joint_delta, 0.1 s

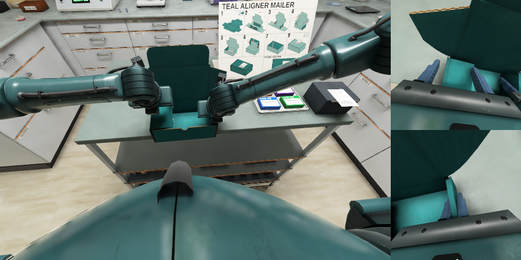R joints 101 27 -124 112 48 -61 102, 505 -99 900, 58 1 -82, 2 -100 0, 9. L joints 84 32 -92 115 45 -84 87, 503 84 965, 62 1 -79, 1 -100 0, 74. Torso joints 399. Base. Head -5 52. Camera 102 -6 1320, 62 -5 -79, -9 -100 0

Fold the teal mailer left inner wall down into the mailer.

R481496490497450495531498 L500498500494502502496500 T499 B500500500 E500500
